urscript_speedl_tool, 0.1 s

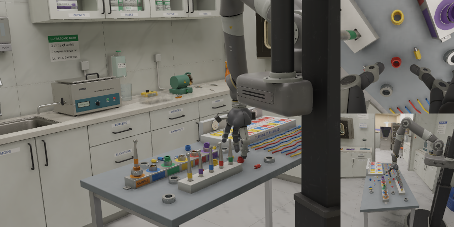R 255 465 1528, -1 100 0, -15 0 99, 59, tips 0 -42 176, 30 124 157, 0 40 178, -30 123 158. Base. Camera 1338, -1 19 98, 100 6 0

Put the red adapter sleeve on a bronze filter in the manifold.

speedl(in_tool([0.003, 0.000, 0.057, 0.00, 0.00, 0.00]), a=5)
rq_move(193)
set_thumb([0.000, 0.042, 0.000])
set_index([0.000, 0.000, 0.000])
set_middle([0.000, -0.042, 0.000])
set_ring([0.000, 0.000, 0.000])
set_base([0.000, 0.000, 0.00])
